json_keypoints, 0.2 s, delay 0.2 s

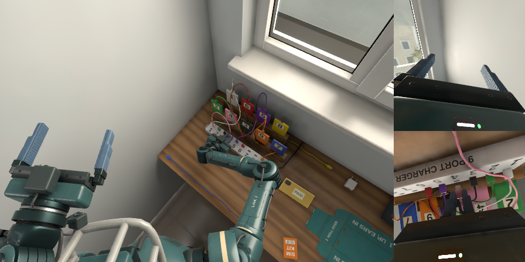R 568 -308 77, 54 -61 -57, 75 66 1, 15. L 322 -1 802, 97 -20 -11, 22 95 21, 110. Base. Camera 120 -249 1142, 43 8 -90, -13 -98 -15
{"right": {"points": [502.7, -233.9, 145.6, 554.5, -319.0, 76.5, 580.7, -296.2, 76.7]}, "left": {"points": [205.6, 22.6, 815.4, 336.6, 60.9, 815.9, 308.4, -63.0, 788.6]}, "base": [0.0, 0.0, 0.000]}

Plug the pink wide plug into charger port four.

{"right": {"points": [504.7, -235.7, 142.9, 561.9, -315.9, 73.6, 577.2, -302.6, 73.8]}, "left": {"points": [205.6, 22.8, 815.3, 336.6, 61.1, 815.8, 308.4, -62.9, 788.6]}, "base": [0.2, -0.1, 0.000]}
